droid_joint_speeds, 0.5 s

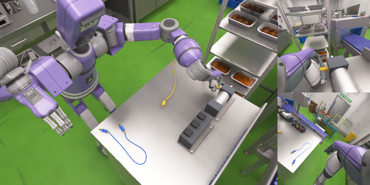R joints 52 114 24 123 -62 90 -140, 297 -293 1313, 0 0 -100, 100 0 0, 96, tips 15 -12 123, 21 106 124, 4 106 125, -13 107 122. L joints 119 41 -95 81 -129 97 -43, 646 324 1080, 45 1 -89, 2 -100 0, 1, tips 15 -35 106, 19 -57 108, 6 -45 62, -10 -43 56. Torso joints 456. Base. Camera 703 -350 1847, -38 44 -81, 79 62 -3

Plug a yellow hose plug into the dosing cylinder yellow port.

[0.02, -0.01, 0.00, 0.01, 0.01, 0.02, 0.01, 0.00, 0.000, 0.000, 0.000, 0.000, 0.000, 0.000, 0.000, 0.000, 0.000, 0.000, 0.000, 0.000, 0.01, 0.08, 0.00, 0.13, 0.00, 0.04, 0.04, 1.00, -0.002, 0.007, 0.005, 0.000, -0.006, 0.005, 0.000, 0.000, 0.000, 0.000, 0.000, 0.000, 0.000, 0.000, 0.000, 0.000]
